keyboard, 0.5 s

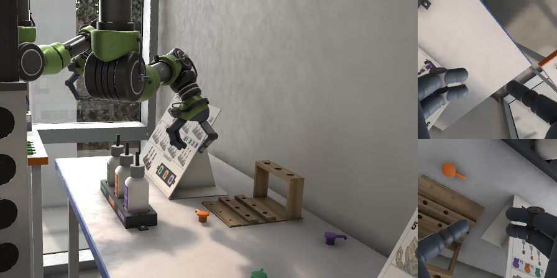R -34 302 1283, -2 100 1, -86 -2 51, 44, tips 0 -31 130, 12 30 130, -12 30 130. L -406 222 1617, 0 100 0, -90 0 43, 45, tips 0 32 130, 12 -31 131, -12 -31 131. Base. Camera 464, 1 20 98, 100 -5 0

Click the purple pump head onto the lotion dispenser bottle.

R> d101 f31 s54 e5 L> x1
